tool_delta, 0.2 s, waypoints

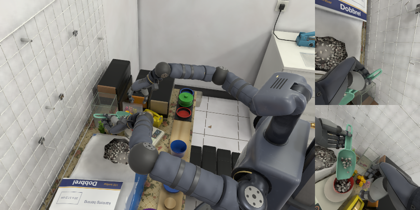R -74 856 972, -6 100 -1, -99 -5 14, 45, tips 15 17 125, 24 76 125, 6 76 125, -10 40 66, -21 39 60. L -221 834 828, -70 -2 71, 43 -81 40, 0, tips 13 -39 124, 17 -53 125, 3 -51 126, -12 -49 119, -28 -47 108. Base. Camera 1044, 2 67 74, 100 -3 0

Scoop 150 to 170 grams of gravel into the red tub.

R500500500501500500499t500500500i500499500m500500500r500499499l500500500 L498515498498501511500t501473488i503517493m501507496r501505497l500501500 B500500500
